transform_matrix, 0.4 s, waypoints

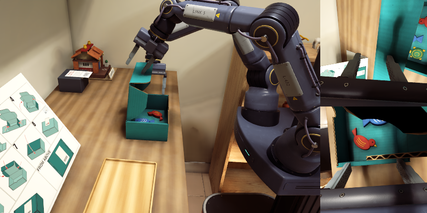R 539 -195 915, 3 40 -92, 100 -7 0, 92. L 599 -57 1080, 52 -4 -85, -85 6 -52, 52. Base. Camera 567 791 1393, -6 -87 -49, -100 4 5
right matrix: 0.068 0.997 0.031 0.539 0.913 -0.075 0.401 -0.195 0.402 0.001 -0.916 0.915; gripper: 0.092
left matrix: -0.074 -0.852 0.519 0.599 -0.997 0.063 -0.039 -0.057 0.000 -0.520 -0.854 1.080; gripper: 0.052
base: 0.000 0.000 0.000

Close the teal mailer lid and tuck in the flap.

right matrix: 0.073 0.997 0.027 0.538 0.919 -0.078 0.387 -0.195 0.388 -0.004 -0.922 0.903
left matrix: -0.074 -0.960 0.269 0.592 -0.997 0.072 -0.018 -0.056 -0.002 -0.270 -0.963 1.049; gripper: 0.048
